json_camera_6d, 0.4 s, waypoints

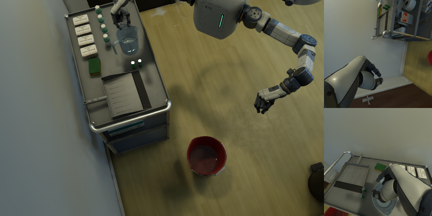R -191 -412 1441, 29 77 56, -95 29 10, 15, tips 15 26 124, 15 68 126, 7 43 74, -10 40 66, -22 39 60. L 436 12 1262, -13 85 52, 98 19 -8, 0, tips 15 -38 124, 16 -56 125, 6 -44 74, -10 -40 66, -21 -40 59. Camera 2300, -2 -36 -93
{"right": {"position": [-0.191, -0.412, 1.441], "rotation": [0.084, 0.563, -0.822, -0.953, 0.287, 0.099], "gripper": 0.015, "thumb": [0.015, 0.026, 0.124], "index": [0.015, 0.068, 0.126], "middle": [0.007, 0.043, 0.074], "ring": [-0.010, 0.040, 0.066], "little": [-0.022, 0.039, 0.060]}, "left": {"position": [0.436, 0.012, 1.262], "rotation": [0.165, -0.497, 0.852, 0.978, 0.193, -0.077], "gripper": 0.000, "thumb": [0.015, -0.038, 0.124], "index": [0.016, -0.056, 0.125], "middle": [0.006, -0.044, 0.074], "ring": [-0.010, -0.040, 0.066], "little": [-0.021, -0.040, 0.059]}}

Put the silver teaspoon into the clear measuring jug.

{"right": {"position": [-0.190, -0.412, 1.426], "rotation": [0.071, 0.521, -0.851, -0.950, 0.294, 0.101], "gripper": 0.015, "thumb": [0.015, 0.026, 0.124], "index": [0.015, 0.067, 0.125], "middle": [0.007, 0.043, 0.074], "ring": [-0.010, 0.040, 0.065], "little": [-0.021, 0.039, 0.060]}, "left": {"position": [0.436, 0.012, 1.263], "rotation": [0.165, -0.497, 0.852, 0.978, 0.193, -0.077], "gripper": 0.000, "thumb": [0.015, -0.038, 0.124], "index": [0.016, -0.056, 0.125], "middle": [0.006, -0.044, 0.074], "ring": [-0.010, -0.040, 0.065], "little": [-0.021, -0.040, 0.059]}}
